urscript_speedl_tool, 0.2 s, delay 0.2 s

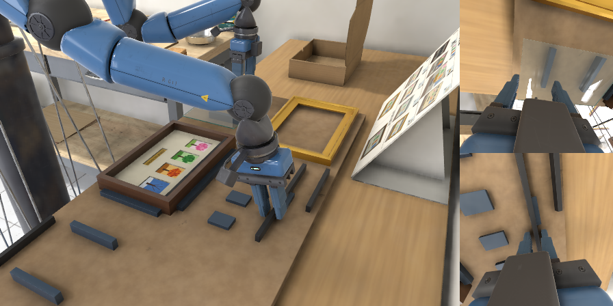R 72 476 540, 21 98 -5, 86 -21 -47, 22. L 34 436 1059, -3 100 -7, -47 -8 -88, 69. Base. Camera 515, -1 55 84, 100 2 0

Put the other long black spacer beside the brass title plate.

speedl(in_tool([0.000, -0.002, -0.002, 0.00, 0.00, 0.00]), a=5) # right
rq_move(239) # right
speedl(in_tool([0.000, 0.000, 0.000, 0.00, 0.00, 0.00]), a=5) # left
rq_move(68) # left
set_base([0.000, 0.000, 0.00])
